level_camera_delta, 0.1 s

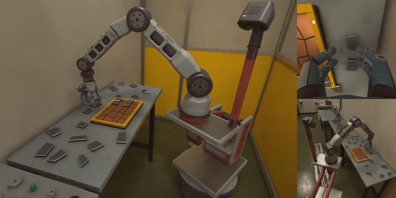R -340 493 957, 0 100 3, -94 -1 34, 48, tips 18 -32 147, 18 32 146, -18 32 147, -18 -32 146. Base. Camera 546, 1 43 90, 100 -2 0

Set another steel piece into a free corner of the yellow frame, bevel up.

R480511487497502501499t500500500i500500500m500500500r500500500 B500500500
